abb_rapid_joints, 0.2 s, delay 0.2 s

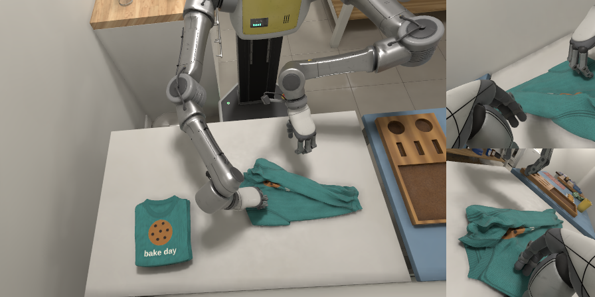R joints 70 30 -49 45 102 -82 -76, 767 -168 24, 0 0 -100, -12 99 0, 44, tips 14 21 134, 25 81 135, 7 81 135, -11 82 132. L joints 88 37 -88 119 54 -94 122, 606 12 123, 0 0 -100, -95 -32 0, 45, tips 14 -21 134, 24 -81 135, 6 -81 135, -11 -82 131. Torso joints 655. Base. Camera 1007 -203 938, -45 -3 -89, 9 99 -8
T_ROB_R: MoveAbsJ [69.9,30.3,-49.4,45.2,102.0,-81.8,-75.5], vmax, fine, tool0;
T_ROB_R: g_MoveTo 44.5;
T_ROB_R: Set_thumb [13.6,20.6,134.2];
T_ROB_R: Set_index [24.9,81.2,135.3];
T_ROB_R: Set_middle [6.8,81.4,135.1];
T_ROB_R: Set_ring [-11.1,81.8,131.6];
T_ROB_L: MoveAbsJ [88.3,36.8,-88.0,119.2,54.0,-94.2,121.8], vmax, fine, tool0;
T_ROB_L: g_MoveTo 44.5;
T_ROB_L: Set_thumb [13.6,-20.6,134.1];
T_ROB_L: Set_index [24.4,-81.4,135.3];
T_ROB_L: Set_middle [6.4,-81.1,135.4];
T_ROB_L: Set_ring [-11.4,-81.5,131.1];
Set_torso [654.7];
Set_base [0.0,0.0,0.0];

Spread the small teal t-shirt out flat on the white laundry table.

T_ROB_R: MoveAbsJ [69.7,30.3,-49.4,45.3,101.9,-81.7,-75.6], vmax, fine, tool0;
T_ROB_R: Set_thumb [13.8,20.6,134.2];
T_ROB_R: Set_index [24.8,81.3,135.3];
T_ROB_R: Set_middle [6.8,81.4,135.0];
T_ROB_R: Set_ring [-11.1,81.9,131.6];
T_ROB_L: Set_thumb [13.8,-20.6,134.2];
T_ROB_L: Set_index [24.4,-81.5,135.3];
T_ROB_L: Set_middle [6.4,-81.2,135.3];
T_ROB_L: Set_ring [-11.3,-81.6,131.1];
Set_base [0.0,-0.1,0.0];
